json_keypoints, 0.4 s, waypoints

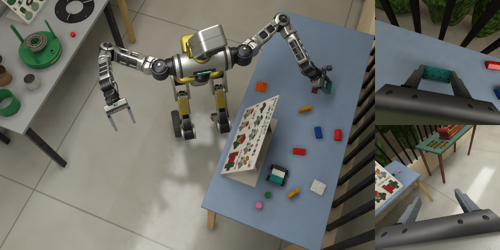R 333 -436 309, 79 21 -57, 26 -97 0, 82. L 213 692 79, 33 66 -68, 89 -46 -1, 62. Base. Camera 1132 -199 1914, -42 3 -91, 18 98 -4
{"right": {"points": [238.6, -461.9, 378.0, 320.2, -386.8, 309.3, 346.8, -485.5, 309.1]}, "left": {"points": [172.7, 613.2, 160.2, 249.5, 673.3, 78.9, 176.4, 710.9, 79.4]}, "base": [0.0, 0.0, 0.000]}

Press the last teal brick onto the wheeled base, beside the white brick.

{"right": {"points": [239.0, -461.7, 378.1, 320.5, -386.6, 309.4, 347.2, -485.3, 309.2]}, "left": {"points": [234.8, 549.5, 242.2, 325.7, 580.4, 161.6, 278.4, 635.2, 161.8]}}
